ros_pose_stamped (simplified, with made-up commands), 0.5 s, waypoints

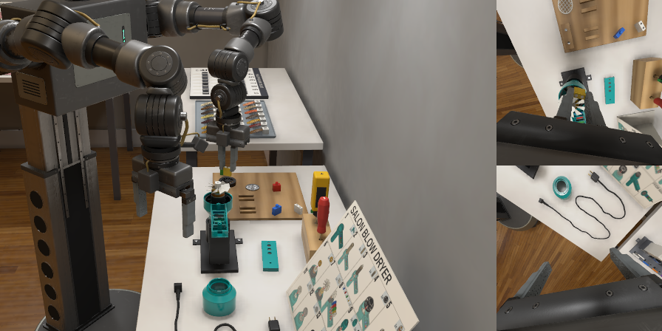R 670 -370 349, 0 0 -100, 100 -5 0, 110. L 475 108 225, -1 0 -100, 98 22 -1, 21. Base. Camera 1305 -1054 900, -50 76 -43, 83 56 2
right_pose: {position: {x: 0.6703, y: -0.3698, z: 0.3486}, orientation: {x: 0.724, y: 0.690, z: 0.001, w: 0.001}}
right_gripper: {position: 0.1100}
left_pose: {position: {x: 0.4747, y: 0.1078, z: 0.2246}, orientation: {x: -0.625, y: -0.781, z: 0.001, w: 0.005}}
left_gripper: {position: 0.0212}
base: {forward: 0.0000, left: 0.0000, turn_left: 0.000}

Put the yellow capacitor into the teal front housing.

right_pose: {position: {x: 0.6702, y: -0.3691, z: 0.3493}, orientation: {x: 0.724, y: 0.690, z: 0.000, w: 0.002}}
left_pose: {position: {x: 0.5341, y: -0.0011, z: 0.2546}, orientation: {x: -0.489, y: -0.873, z: 0.001, w: 0.003}}
left_gripper: {position: 0.0174}
base: {forward: 0.0001, left: 0.0000, turn_left: 0.000}
